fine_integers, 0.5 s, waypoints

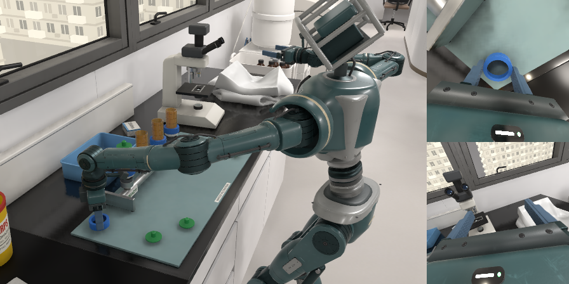R 492 -427 1195, 100 1 -1, 1 -100 1, 110. L 481 594 882, 1 -1 -100, -80 60 -1, 58. Base. Camera -373 1225 1662, 51 -73 -45, -81 -59 3
49232,-42731,119503,22301,156,22118,11000,48089,59359,88219,-14049,28062,-220,5821,0,0,0

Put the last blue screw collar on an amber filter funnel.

49232,-42743,119505,22300,156,22118,11000,47324,58302,95119,-13361,28371,-227,4850,-3,-3,0
